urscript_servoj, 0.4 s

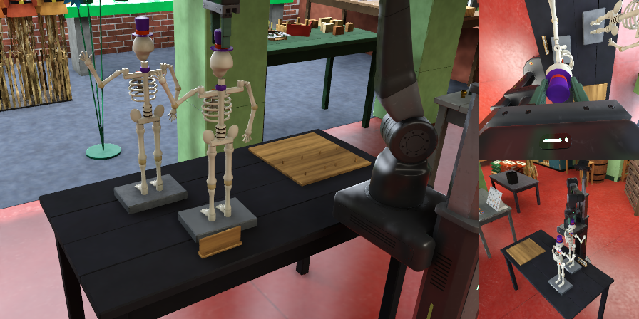R joints -54 23 56 0 101 151, 396 357 551, -1 0 -100, 99 -11 -1, 44. Torso joints 524. Base. Camera -625 1006 814, 73 -52 -44, -56 -83 3
servoj([-0.9452, 0.4031, 0.9845, 0.0075, 1.7619, 2.6277])
rq_move(153)
set_torso([0.524])
set_base([0.000, 0.000, 0.0000])

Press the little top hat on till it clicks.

servoj([-0.9449, 0.4031, 1.0098, 0.0072, 1.7366, 2.6270])
